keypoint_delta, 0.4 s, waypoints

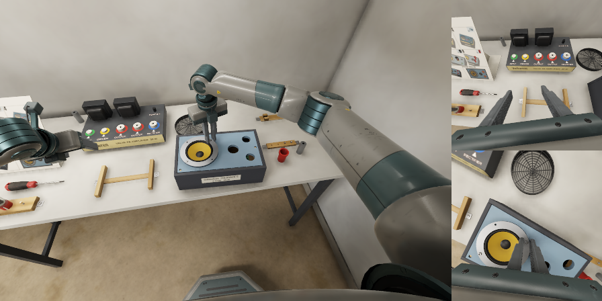R -60 589 525, 0 100 0, 88 0 47, 16. L -479 512 403, -20 82 54, 94 0 35, 78. Base. Camera 723, 0 79 62, 100 0 0

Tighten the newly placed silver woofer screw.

R500503501502499495497500502 L500500500 B500500500
